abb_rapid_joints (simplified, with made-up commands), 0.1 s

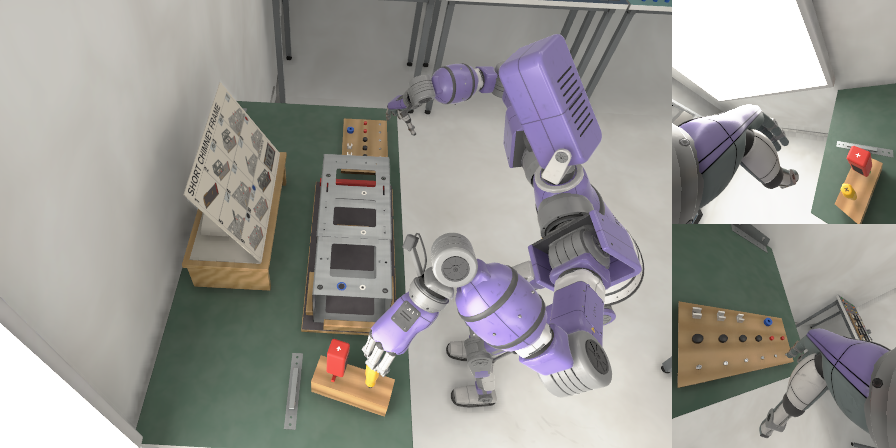R joints 15 83 13 115 51 -92 64, 401 -493 120, -24 -7 -97, 68 -73 -12, 72, tips 15 -12 123, 15 105 124, 6 44 75, -10 40 66. L joints 151 69 -88 93 68 -106 58, 498 443 393, 0 0 -100, -71 -70 0, 40, tips 15 -19 124, 21 -75 125, 4 -74 126, -13 -75 121. Torso joints 402. Base. Camera 594 815 1211, 1 -62 -78, -100 -4 3
T_ROB_R: MoveAbsJ [15.0,82.5,13.4,115.4,50.9,-92.3,64.0], v10, fine, tool0;
T_ROB_R: g_MoveTo 71.8;
T_ROB_R: Set_thumb [15.1,-12.1,122.8];
T_ROB_R: Set_index [15.3,105.5,123.7];
T_ROB_R: Set_middle [6.5,43.9,74.6];
T_ROB_R: Set_ring [-9.7,40.5,66.0];
T_ROB_L: MoveAbsJ [151.4,68.6,-88.0,93.1,68.4,-106.0,58.2], v10, fine, tool0;
T_ROB_L: g_MoveTo 40.0;
T_ROB_L: Set_thumb [15.0,-19.5,124.4];
T_ROB_L: Set_index [20.9,-74.6,125.5];
T_ROB_L: Set_middle [3.7,-74.3,125.7];
T_ROB_L: Set_ring [-12.8,-75.2,121.4];
Set_torso [402.3];
Set_base [0.0,0.0,0.0];

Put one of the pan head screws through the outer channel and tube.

T_ROB_R: MoveAbsJ [22.1,74.1,5.8,120.0,39.7,-94.6,55.3], v400, fine, tool0;
T_ROB_R: g_MoveTo 71.7;
T_ROB_R: Set_thumb [15.6,-12.7,123.3];
T_ROB_R: Set_index [15.3,105.6,123.7];
T_ROB_R: Set_middle [6.6,43.1,75.0];
T_ROB_R: Set_ring [-9.8,40.5,65.9];
T_ROB_L: Set_thumb [15.1,-19.4,124.4];
T_ROB_L: Set_index [21.1,-74.7,125.4];
T_ROB_L: Set_middle [3.6,-74.9,125.7];
T_ROB_L: Set_ring [-12.9,-75.1,121.4];
